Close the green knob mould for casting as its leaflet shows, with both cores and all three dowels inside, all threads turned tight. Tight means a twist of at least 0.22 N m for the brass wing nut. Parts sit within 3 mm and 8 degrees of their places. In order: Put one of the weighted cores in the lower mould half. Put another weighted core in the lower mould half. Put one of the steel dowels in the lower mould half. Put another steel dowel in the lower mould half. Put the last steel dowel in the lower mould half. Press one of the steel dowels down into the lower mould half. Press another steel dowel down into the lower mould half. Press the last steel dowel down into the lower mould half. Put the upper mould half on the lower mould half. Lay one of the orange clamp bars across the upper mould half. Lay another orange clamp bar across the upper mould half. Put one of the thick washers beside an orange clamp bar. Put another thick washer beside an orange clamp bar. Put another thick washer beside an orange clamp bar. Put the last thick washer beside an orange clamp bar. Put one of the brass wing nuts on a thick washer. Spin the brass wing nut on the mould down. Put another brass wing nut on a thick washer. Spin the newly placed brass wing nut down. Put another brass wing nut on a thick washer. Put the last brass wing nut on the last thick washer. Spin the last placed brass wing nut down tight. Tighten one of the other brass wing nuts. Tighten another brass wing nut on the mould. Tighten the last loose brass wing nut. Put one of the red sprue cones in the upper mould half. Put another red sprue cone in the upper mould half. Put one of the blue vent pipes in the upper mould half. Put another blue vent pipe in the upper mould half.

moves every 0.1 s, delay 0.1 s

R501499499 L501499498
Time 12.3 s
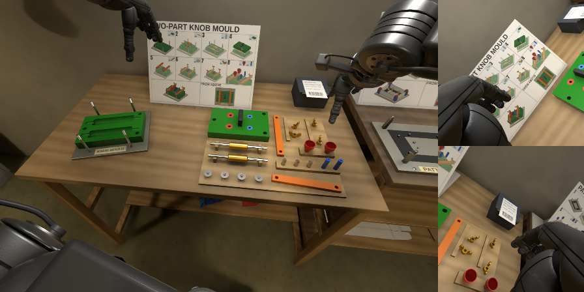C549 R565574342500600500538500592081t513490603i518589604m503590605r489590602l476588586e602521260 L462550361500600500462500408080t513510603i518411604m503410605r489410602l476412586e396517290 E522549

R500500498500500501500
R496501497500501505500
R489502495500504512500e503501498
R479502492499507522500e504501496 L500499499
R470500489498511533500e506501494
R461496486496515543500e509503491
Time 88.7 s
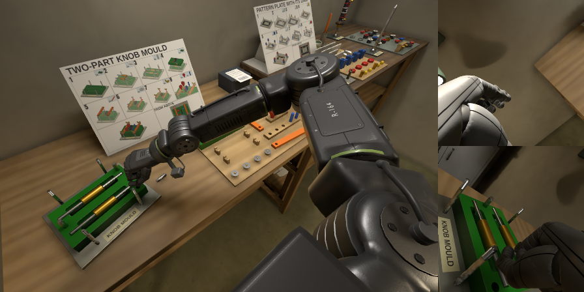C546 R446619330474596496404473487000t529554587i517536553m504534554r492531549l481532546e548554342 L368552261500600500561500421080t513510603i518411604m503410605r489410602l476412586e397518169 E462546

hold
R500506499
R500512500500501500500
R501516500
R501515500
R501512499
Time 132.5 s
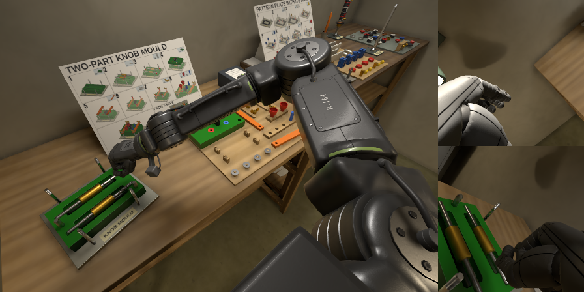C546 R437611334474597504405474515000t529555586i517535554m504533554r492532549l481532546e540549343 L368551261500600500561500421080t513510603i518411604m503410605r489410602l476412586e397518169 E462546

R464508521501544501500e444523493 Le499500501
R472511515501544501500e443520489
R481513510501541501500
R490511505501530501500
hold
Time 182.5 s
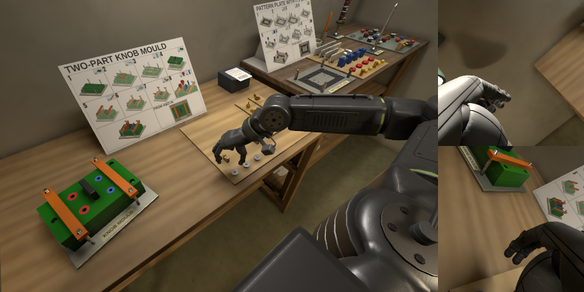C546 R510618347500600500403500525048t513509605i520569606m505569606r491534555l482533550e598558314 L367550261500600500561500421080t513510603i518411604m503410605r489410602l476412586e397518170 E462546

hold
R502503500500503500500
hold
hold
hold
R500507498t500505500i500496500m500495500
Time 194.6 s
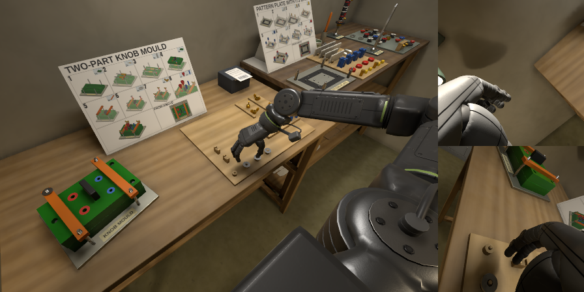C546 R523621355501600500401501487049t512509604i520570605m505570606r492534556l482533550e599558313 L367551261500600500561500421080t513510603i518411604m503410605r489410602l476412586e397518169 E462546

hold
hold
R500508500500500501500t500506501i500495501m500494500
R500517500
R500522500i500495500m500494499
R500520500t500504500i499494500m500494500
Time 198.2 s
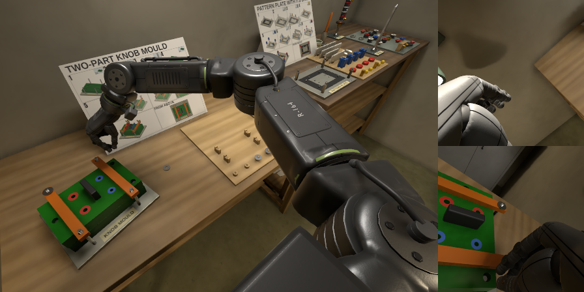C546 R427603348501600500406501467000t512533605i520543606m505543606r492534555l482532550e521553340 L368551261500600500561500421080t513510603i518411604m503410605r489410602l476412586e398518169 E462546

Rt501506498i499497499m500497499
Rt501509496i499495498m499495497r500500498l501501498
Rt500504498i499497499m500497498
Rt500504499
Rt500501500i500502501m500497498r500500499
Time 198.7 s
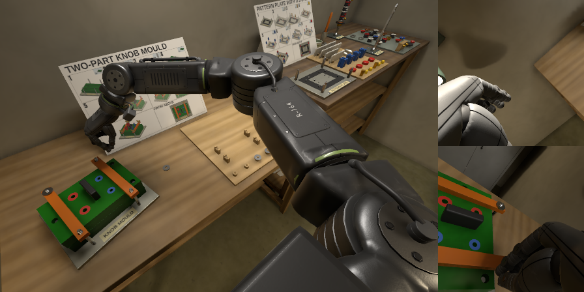C546 R426603348500600500406500467000t512535604i520541605m505542605r492534554l482533548e519553340 L368551261500600500561500421080t513510603i518411604m503410605r489410602l476412586e398518169 E462546

Rt500490502i502514503m499492491
Rt500476503i500531503m498489477r500500501
Rt499468501i494539499m500495464l500500501
Rt501470498i492532496m501502471r500500502
Rt501476496i494519496l500500501
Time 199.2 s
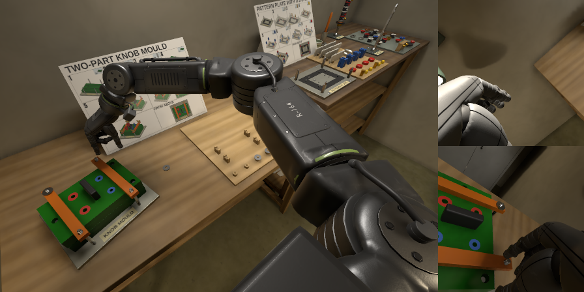C546 R426603348500600500406500467033t512509607i518576608m504532573r492534554l482533549e519553340 L368551261500600500561500421080t513510603i518411604m503410605r489410602l476412586e398518169 E462546

Ri497509497l500500501
Rt500492498m500502497
hold
Rt499500500i499496501
R508504501t500506501i500490498
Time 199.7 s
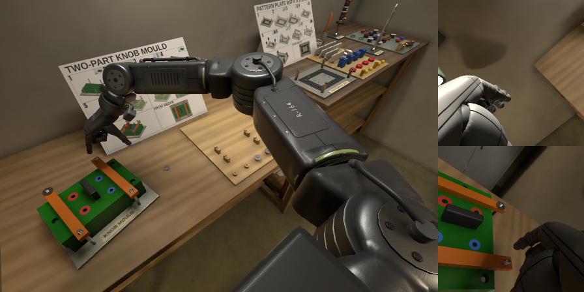C546 R426603348500600500406500467060t513490603i513589604m505536563r492534555l482533550e519553340 L368551261500600500561500421080t513510603i518411604m503410605r489410602l476412586e397518169 E462546

R518511504t500510499i500486492
R532521508t500511495i500486487
R544529512500501500500t499512488i500490489
R552536514t500511488i501491495
R555538515t500511491i500497498e543516504
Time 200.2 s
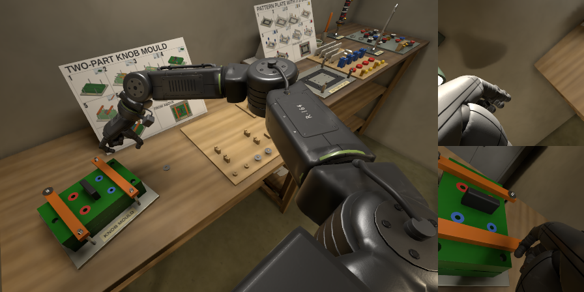C546 R437610351500600500405500467034t513506596i513568592m505537563r492534555l482533550e527556342 L368551261500600500561500421080t513510603i518411604m503410605r489410602l476412586e398518169 E462546

R551538513t500506497i500497500
R544535511t500503499i500498500
R533532508i500499500
R523528506500501500500t501504499i501496499m500500498r500500498l500500499
R514520503t500502500i500499500m500500499r499500500l500499500
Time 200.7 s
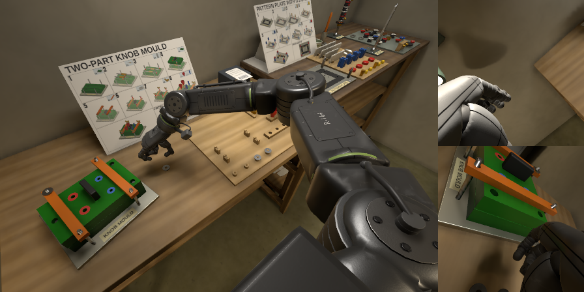C546 R455626356500600500405500468024t513514591i513564592m505537563r492534555l482533550e543563342 L368551261500600500561500421080t513510603i518411604m503410605r489410602l476412586e397518169 E462546

Rt500501500i500498500
Ri500502500m500500501r500500501
hold
hold
R500500499
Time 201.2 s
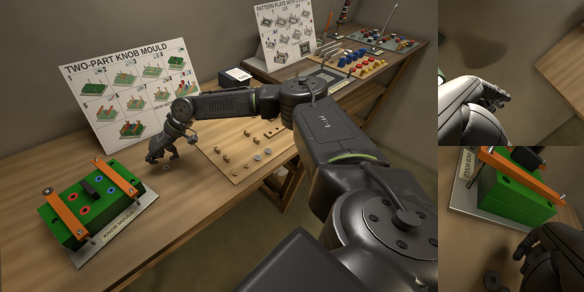C546 R457630356500600500405500469022t513516591i514563591m505537562r492534555l482532550e546565342 L368551261500600500561500421080t513510603i518411604m503410605r489410602l476412586e397518169 E462546

R500502498
R500504497
R501506498
R501507498
R501507499
R501507499
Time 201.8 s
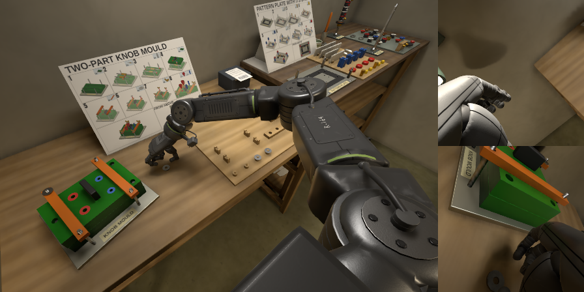C546 R457631356500600500405500469022t513516591i514564591m505537562r492534555l482532550e546566342 L368551261500600500561500421080t513510603i518411604m503410605r489410602l476412586e397518169 E462546

R501506500
R501507500
R501507500
R501507499
R501507499
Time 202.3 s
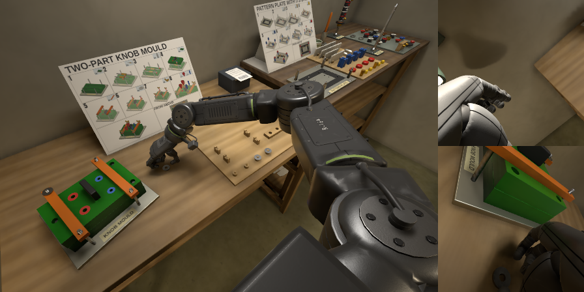C546 R457635356500600500405500469022t513516591i514564591m505537562r492534555l482532550e545568342 L368551261500600500561500421080t513510603i518411604m503410605r489410602l476412586e397518169 E462546

R500505499
hold
hold
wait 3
R502499500
hold
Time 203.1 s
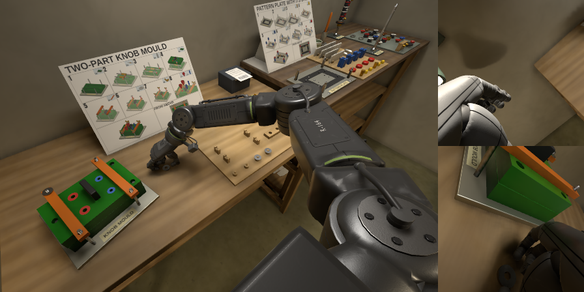C546 R457637356500600500405500469022t513516591i514564591m505537562r492534555l482532550e544569341 L368551261500600500561500421080t513510603i518411604m503410605r489410602l476412586e397518169 E462546

hold
hold
hold
R501500499
hold
R501501499
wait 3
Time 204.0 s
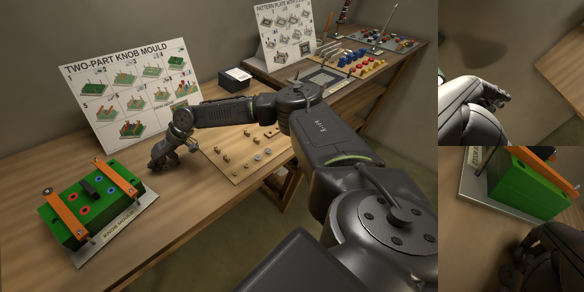C546 R458637356500600500405500469022t513516591i514564591m505537562r492534555l482532550e545569341 L368551261500600500561500421080t513510603i518411604m503410605r489410602l476412586e397518169 E462546

Rt501503500i500498500
Rt501505500i500495501
hold
Ri500495500
Rt500502500i501495500
Ri501495500
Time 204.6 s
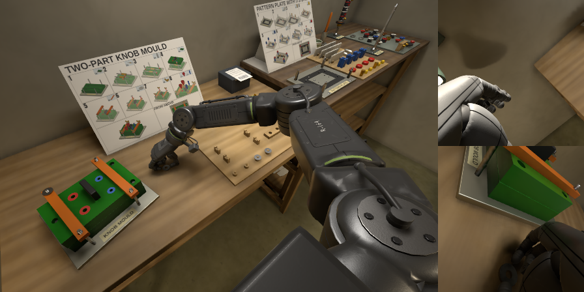C546 R457637356500600500405500469014t514521591i514558592m505537562r492534555l482532550e545569341 L368551261500600500561500421080t513510603i518411604m503410605r489410602l476412586e397518169 E462546

Rt500502500i500495500
Rt500503500i500495500
Rt501503500i501495500
Rt500500499i500498499
R501501500t501503498i501496497m500500498r500500499l500501499
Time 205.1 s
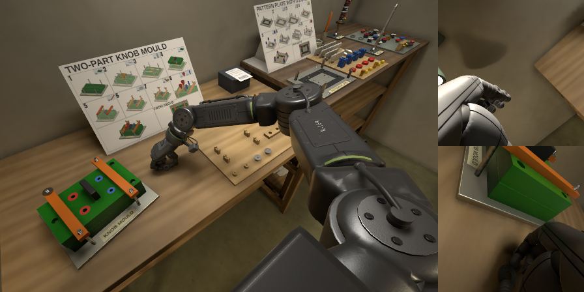C546 R457637356500600500405500469010t514522591i515553593m505537562r492534555l482532550e545569341 L368551261500600500561500421080t513510603i518411604m503410605r489410602l476412586e397518169 E462546

Rt500504498m500500497r500500497l501500498
Rt500505498i501495498l501500498
Rm500500497l501500498
Rr500500498l500500498
R500501499m500500497r500500498l500500498
hold
Rm500500497r500500498l500501498
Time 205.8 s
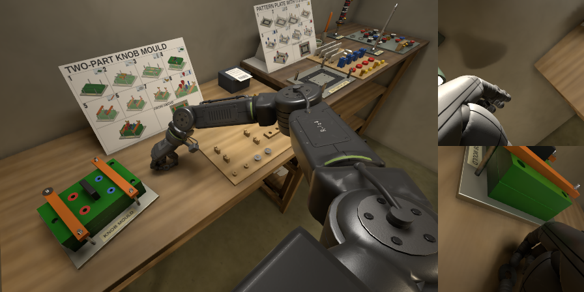C546 R457637356500600500405500469010t514523591i515553592m505537557r492534551l482533546e545569341 L368551261500600500561500421080t513510603i518411604m503410605r489410602l476412586e397518169 E462546

hold
R501500499
hold
Rr500501499l500501499
R501501499
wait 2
R501497499m500501500r499501499
R501493499
R501489500
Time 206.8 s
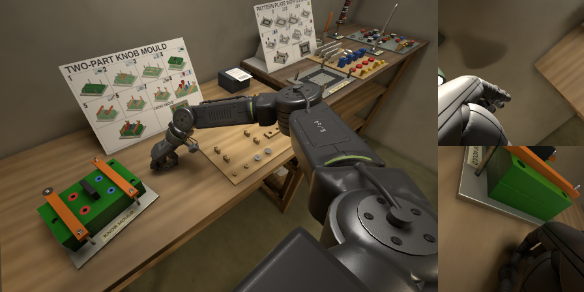C546 R457637356500600500405500469010t514523591i515553592m505537554r492535548l482535544e545569341 L368551261500600500561500421080t513510603i518411604m503410605r489410602l476412586e397518169 E462546

R500487500
R500487500
R500487499
R501487499
R501488499
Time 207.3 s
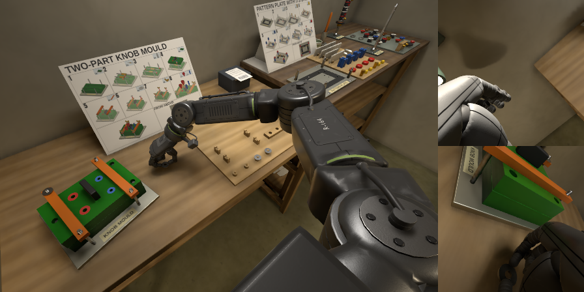C546 R457633356500600500405500469010t514523591i515553592m505538554r491535548l482535544e546567342 L368551261500600500561500421080t513510603i518411604m503410605r489410602l476412586e397518169 E462546

R501491500
hold
hold
hold
R497488498500499500500
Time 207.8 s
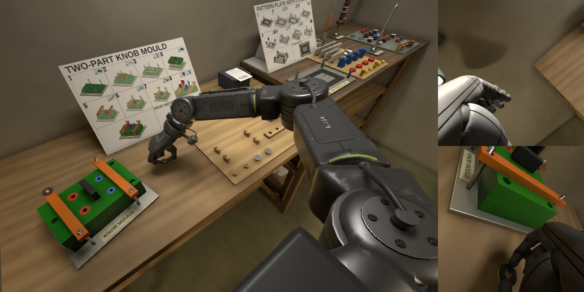C546 R457629356500600500405500469010t514523591i515553592m505538554r491535548l482535544e546566342 L368551261500600500561500421080t513510603i518411604m503410605r489410602l476412586e397518169 E462546

R491476497499498500500
R475466494499496500500
R459465491499495500500e461487502
R445467488499495500500e445487500
R438470487499495500500
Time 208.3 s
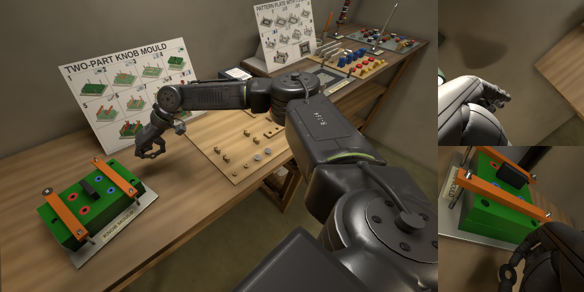C546 R448619354500600499407500464010t514523591i515553592m505538554r491535548l482535543e540563342 L368550261500600500561500421080t513510603i518411604m503410605r489410602l476412586e397518169 E462546

R436472487499495500500
R437475486499495500500
R442479487499495500500
R448485489499495500500
R460495491499495501500
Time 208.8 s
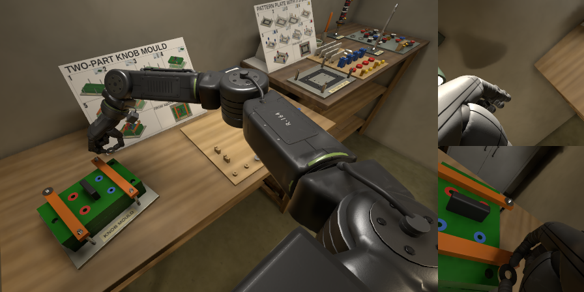C546 R422609349501600497409500457010t514523591i515553592m505538554r491535548l482535543e514559338 L368551261500600500561500421080t513510603i518411604m503410605r489410602l476412586e398518169 E462546

R472503494499496501500
R485506496
hold
hold
hold
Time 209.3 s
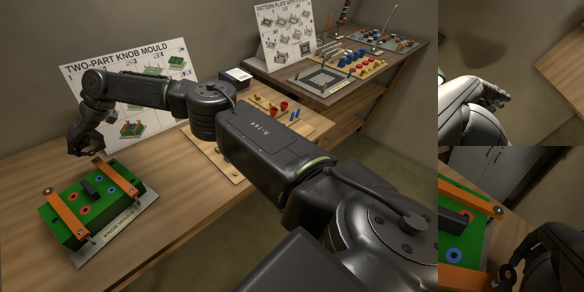C546 R412609347501600495411499454010t514523591i515553592m505538554r491535548l482535543e499561331 L368551261500600500561500421080t513510603i518411604m503410605r489410602l476412586e398518169 E462546

hold
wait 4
R503499500
hold
hold
hold
